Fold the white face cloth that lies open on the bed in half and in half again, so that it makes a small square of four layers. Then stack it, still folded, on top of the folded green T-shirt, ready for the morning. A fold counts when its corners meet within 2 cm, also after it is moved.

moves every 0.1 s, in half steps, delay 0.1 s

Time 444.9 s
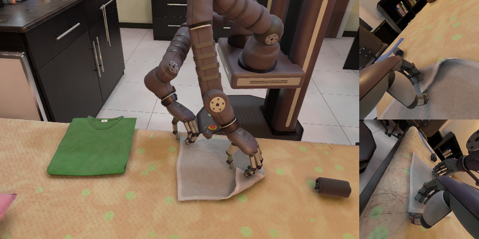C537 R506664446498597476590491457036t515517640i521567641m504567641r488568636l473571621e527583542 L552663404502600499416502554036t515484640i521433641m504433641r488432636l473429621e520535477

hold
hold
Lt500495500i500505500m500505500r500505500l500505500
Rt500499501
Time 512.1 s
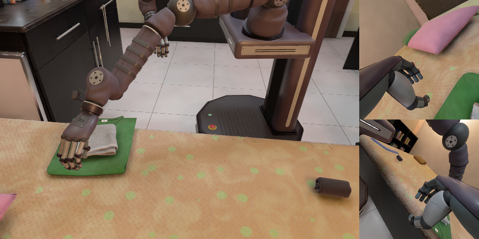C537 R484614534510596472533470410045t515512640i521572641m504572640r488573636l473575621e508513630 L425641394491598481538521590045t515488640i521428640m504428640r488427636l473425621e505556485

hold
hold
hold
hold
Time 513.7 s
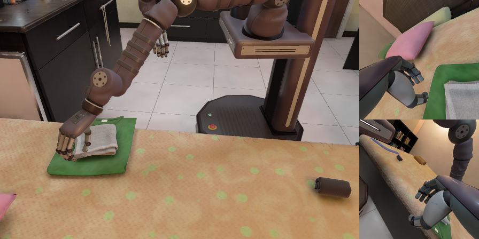C537 R484614534510596472533470410045t515512640i521572641m504572640r488573636l473575621e508513630 L419645408492599490576512564031t515480639i521435641m504434641r488434636l473431621e505546481

L484506538505542497500
L488504532504538498500
L491502525504534498500
L492502523504532498500
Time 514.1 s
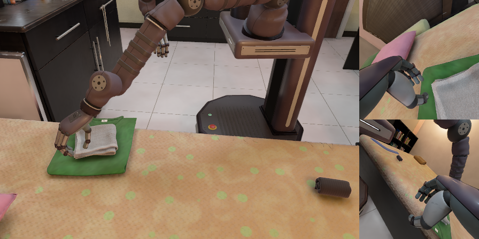C537 R484614534510596472533470410045t515512640i521572641m504572640r488573636l473575621e508513630 L416647415493600495590508543031t515481639i521435641m504435641r488434636l473431621e510543469

L492496515504528498500
L493494513504526498500
L491504521504520498500
L488520536
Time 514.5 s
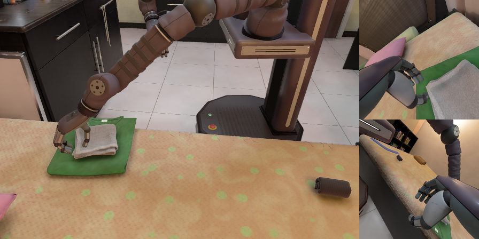C537 R484614534510596472533470410045t515512640i521572641m504572640r488573636l473575621e508513630 L415648418495600497596506527031t515481639i521435641m504435641r488434636l473431621e519548456

L487534539
L492540532
L495534516
L499528510
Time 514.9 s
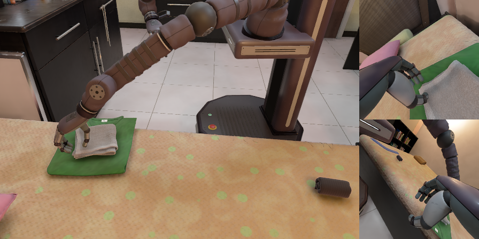C537 R484614534510596472533470410045t515512640i521572641m504572640r488573636l473575621e508513630 L413653423495600499597505522031t515481639i521435641m504435641r488434636l473431621e519555457

L500516504
hold
hold
hold
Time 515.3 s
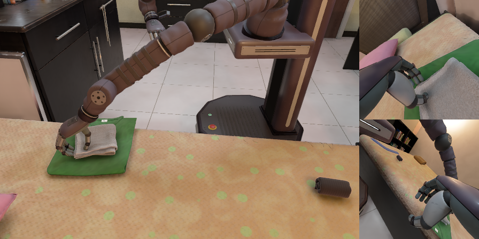C537 R484614534510596472533470410045t515512640i521572641m504572640r488573636l473575621e508513630 L412657424495600499597505522031t515481639i521435641m504435641r488434636l473431621e518560459

hold
L505498504t500496501i500506500m500505500r500505500l500505500
L507500505
L509498504t500495500i500506500m500506500r500505500l500505500
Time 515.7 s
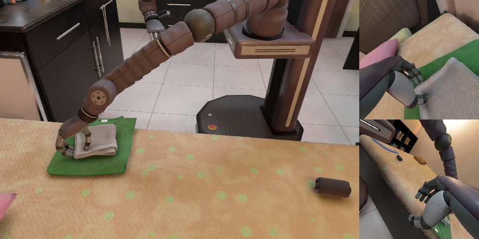C537 R484614534510596472533470410045t515512640i521572641m504572640r488573636l473575621e508513630 L412657424495600499597505522030t515481639i521436641m504436641r488435636l473432621e518560459

L511498503t500494500i500506500m500506500r500505500l500505500
L512498505i500506500m500506500r500505500l500505500
L512498505t500495500i500506500m500506500r500505500l500505500
L511496503t500494500i500506500m500506500r500505500l500505500
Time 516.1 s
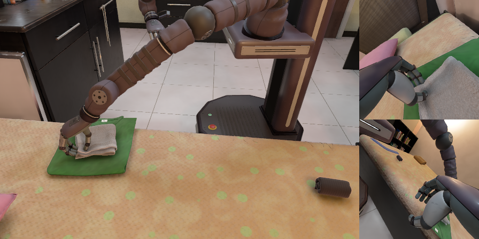C537 R484614534510596472533470410045t515512640i521572641m504572640r488573636l473575621e508513630 L414657425495600499597505522016t515475640i521444641m504444641r488442636l473440621e518557458

L511498503t500494500i500506500m500506500r500505500l500505500
L511498503t500494499i500507499m500506499r500505500l500505500
Lt501493499i500507499m500506499r500505500l500505500
Li500507499m500506499r500505500l500505500
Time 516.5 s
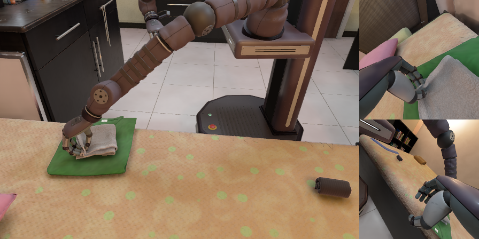C537 R484614534510596472533470410045t515512640i521572641m504572640r488573636l473575621e508513630 L415657425495600499597505522005t514470640i521450642m504450641r488448636l473446621e518554458

Lt501498499i500507499m500506499r500505500l500505500
L504498503t500496499i499504498m500504499r500506500l500506500
L504496503t502481495i498511495m500506497
L504492503t503466488i497517491m501509495
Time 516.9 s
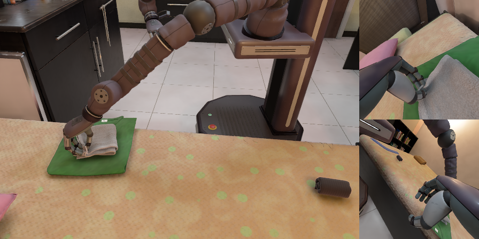C537 R484614534510596472533470410045t515512640i521572641m504572640r488573636l473575621e508513630 L415657425495600499597505522003t515472640i522454642m504453642r487455636l472452621e518554458

L502484504t505457480i496523487m501512492
L500476504t505458480m501513492
L498468505i492519489
L498468505i495521488
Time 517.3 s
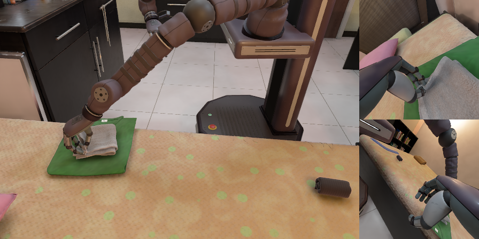C537 R484614534510596472533470410045t515512640i521572641m504572640r488573636l473575621e508513630 L415656425495600499597505522000t513466639i523456641m503452641r487457636l473455621e518551458

L501474506i495522488m502515493
L502482504t507460481
L502490504
Li495523487m500516492
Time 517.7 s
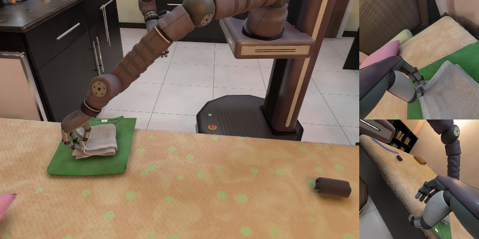C537 R484614534510596472533470410045t515512640i521572641m504572640r488573636l473575621e508513630 L415651426495600499597505522000t513465640i522456641m505452642r487457636l473455621e517547458

Lt507460480
hold
hold
Lt508460480m505516492
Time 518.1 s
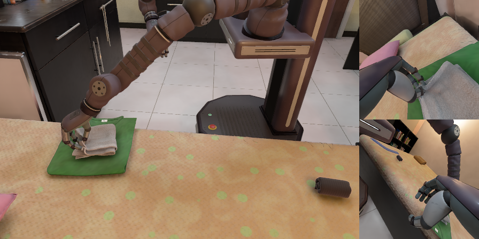C537 R484614534510596472533470410045t515512640i521572641m504572640r488573636l473575621e508513630 L415651426495600499597505522000t512465640i521455641m500452642r487457636l473455621e517547458

hold
hold
Lt507460480m498517491
hold
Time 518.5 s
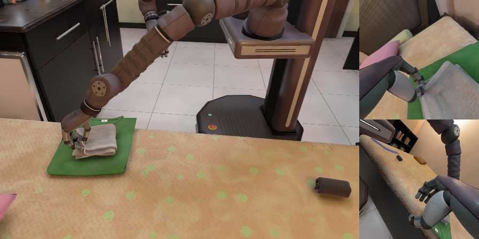C537 R484614534510596472533470410045t515512640i521572641m504572640r488573636l473575621e508513630 L415651426495600499597505522000t513465640i522456641m508451643r487457636l473455621e517547458

hold
Lm505516491
L502496504499502503500
L496498509498506505500
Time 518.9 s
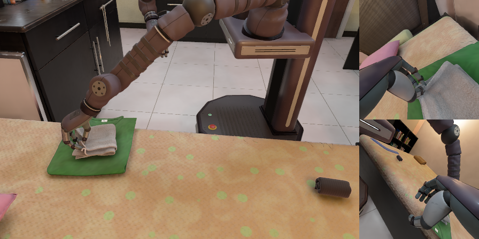C537 R484614534510596472533470410045t515512640i521572641m504572640r488573636l473575621e508513630 L415651426495600499597505522000t512463639i521455642m500453643r487457636l473455621e517547458

L490502515499510507500
L488508516499512510500
L491516512499512510500
L494520510498510508500
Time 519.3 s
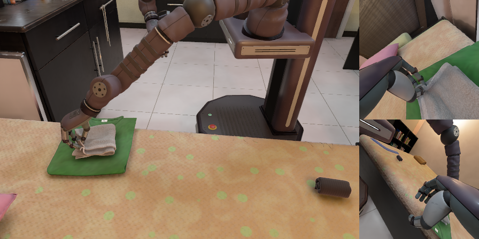C537 R484614534510596472533470410045t515512640i521572641m504572640r488573636l473575621e508513630 L413652427492600499598508517000t512463639i521455642m500453643r487457636l473455621e517549457

L498518505499508507500
L502512504
hold
hold
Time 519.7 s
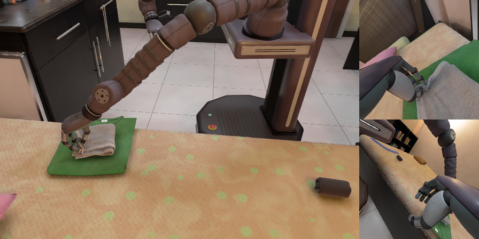C537 R484614534510596472533470410045t515512640i521572641m504572640r488573636l473575621e508513630 L412655428488599499598513512000t512463639i521455642m500453643r487457636l473455621e519553456

hold
Lt508462481i496523487m505515492
Lt506477490i498511493m504506496r500495500l499492501
Lt503504499i500489499m502490498r499482501l500484501
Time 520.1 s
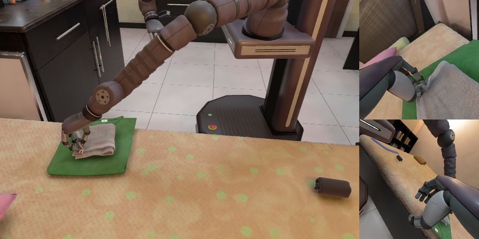C537 R484614534510596472533470410045t515512640i521572641m504572640r488573636l473575621e508513630 L412656428487599499598513512000t512463639i521455642m501452643r487457636l473455621e519553456

Lt503522500i500477499m501481498r499479500l499473500
Lt503527501i500476499m502484497r500478500l501480499
Li499483500m501486499r501487499
Lt500507500i499494500m500494500l501497499
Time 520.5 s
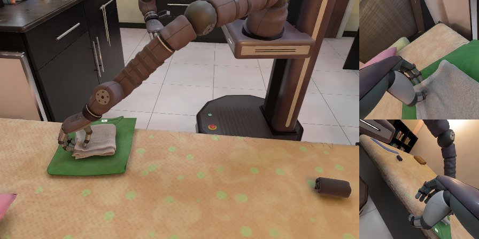C537 R484614534510596472533470410045t515512640i521572641m504572640r488573636l473575621e508513630 L412656428487599499598513512029t515480639i522435640m504436641r487436636l472430621e519553456

Li499500500l500499500
Lt500499500i500501500
hold
hold
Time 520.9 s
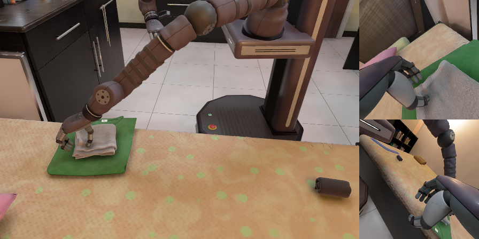C537 R484614534510596472533470410045t515512640i521572641m504572640r488573636l473575621e508513630 L412656428487599499598513512042t515486639i521430640m504430641r488429636l473427621e519553456

L501486502
L501472502
L502452499
L504438498
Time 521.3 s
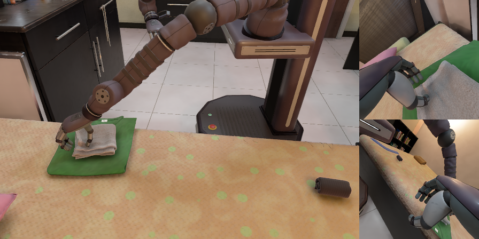C537 R484614534510596472533470410045t515512640i521572641m504572640r488573636l473575621e508513630 L412654428487599499598513512042t515486639i521430640m504430641r488429636l473427621e519552456

L508438489500498500500
L513450482500494500500
L515472481499486498500
L512484484498480501500
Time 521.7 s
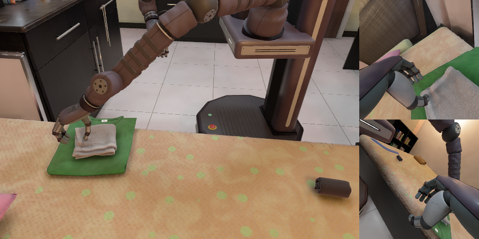C537 R484614534510596472533470410045t515512640i521572641m504572640r488573636l473575621e508513630 L413645426487599499598513513042t515486639i521430640m504430641r488429636l473427621e519543455

L508488486498474501500
L511486474496466502500
L513488466496460502500
L516490457496456502500
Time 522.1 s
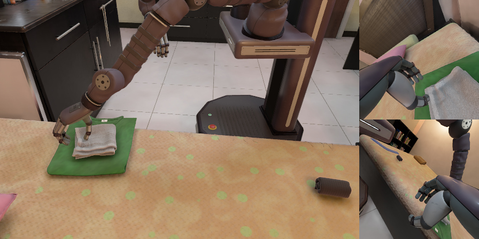C537 R484614534510596472533470410045t515512640i521572641m504572640r488573636l473575621e508513630 L414643423487599497595513527042t515486639i521430640m504430641r488429636l473427621e512537467

L518490454496454502500
L519492451496454502500
L520494453496454502500
L520494453496454502500
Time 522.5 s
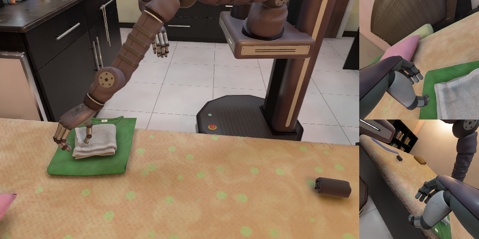C537 R484614534510596472533470410045t515512640i521572641m504572640r488573636l473575621e508513630 L417642415487599492585515550042t515486639i521430640m504430641r488429636l473427621e506539480

L521494455496454502500
L521496455496452502500
L521496455496454502500
L520496453496454502500
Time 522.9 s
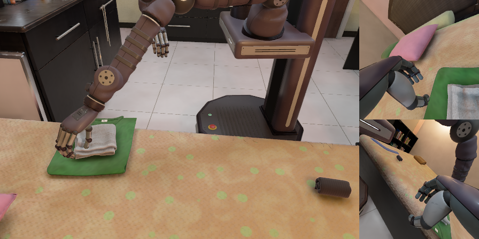C537 R484614534510596472533470410045t515512640i521572641m504572640r488573636l473575621e508513630 L420641406488599488568517571042t515486639i521430640m504430641r488429636l473427621e504547487

L521496455496454502500
L520496457496458502500
L518496463496462502500
L515496469496470502500
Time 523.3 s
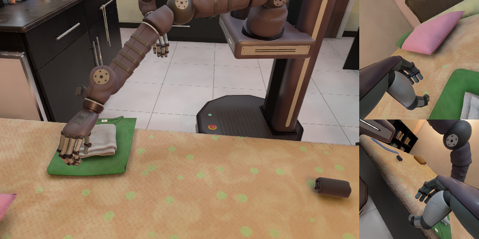C537 R484614534510596472533470410045t515512640i521572641m504572640r488573636l473575621e508513630 L424641398491598484547519586042t515486639i521430640m504430641r488429636l473427621e504556488

L509496479498480501500
L508498489
L504496495500496500500
hold
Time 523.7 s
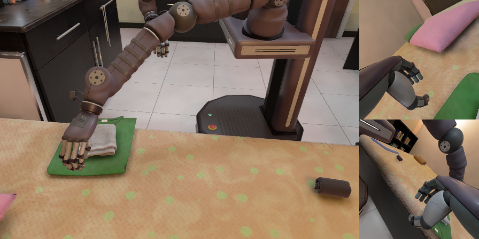C537 R484614534510596472533470410045t515512640i521572641m504572640r488573636l473575621e508513630 L425641394493598482534520592042t515486639i521430640m504430641r488429636l473427621e506561485

hold
hold
hold
hold
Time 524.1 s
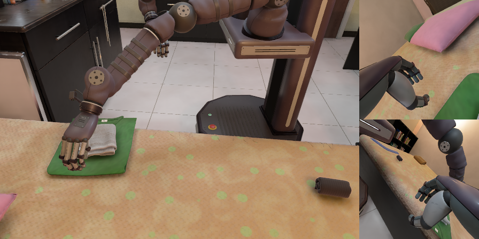C537 R484614534510596472533470410045t515512640i521572641m504572640r488573636l473575621e508513630 L426641393493598482534520592042t515486639i521430640m504430641r488429636l473427621e506561485

L505494502500504500500
L511492503500508500500
L521486505500516500500
L531482506501526497500
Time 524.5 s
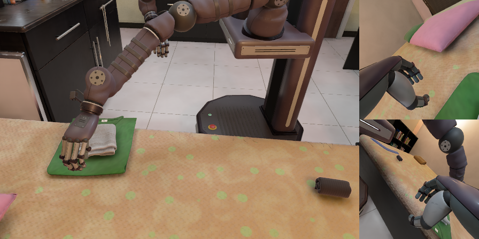C537 R484614534510596472533470410045t515512640i521572641m504572640r488573636l473575621e508513630 L426641393493598482535520591042t515486639i521430640m504430641r488429636l473427621e505560486

L542478507501534497500
L549476510502540499500
L552476513502544499500
L552476513504546498500
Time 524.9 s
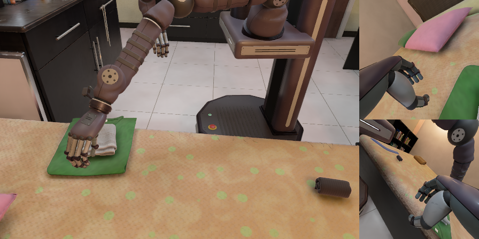C537 R484614534510596472533470410045t515512640i521572641m504572640r488573636l473575621e508513630 L432638394491598484551519584042t515486639i521430640m504430641r488429636l473427621e503547489

L551476513504546498500
L551476513504546498500
L551476513504546498500
L550474512504546498500
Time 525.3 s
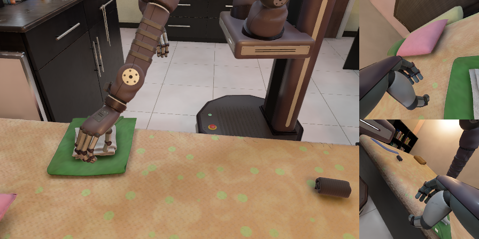C537 R484614534510596472533470410045t515512640i521572641m504572640r488573636l473575621e508513630 L440634396488599488572517568042t515486639i521430640m504430641r488429636l473427621e507529481

L544474510504542498500
L539478509502538499500
L532482508502528499500
L523488505503518501500
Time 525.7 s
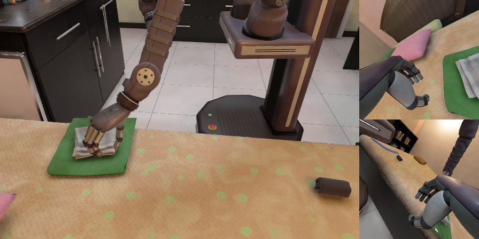C537 R484614534510596472533470410045t515512640i521572641m504572640r488573636l473575621e508513630 L448631398487599492586516548042t515486639i521430640m504430641r488429636l473427621e516516468

L513492502503510501500
hold
hold
L503496501
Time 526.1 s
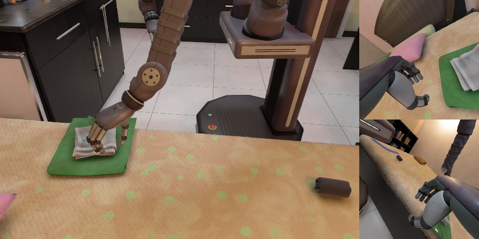C537 R484614534510596472533470410045t515512640i521572641m504572640r488573636l473575621e508513630 L450630399486599494590515540042t515486639i521430640m504430641r488429636l473427621e520513463

hold
hold
L496500509t500495500i500510500m500505500r500505500l500505500
L486504521499502498500e487508514
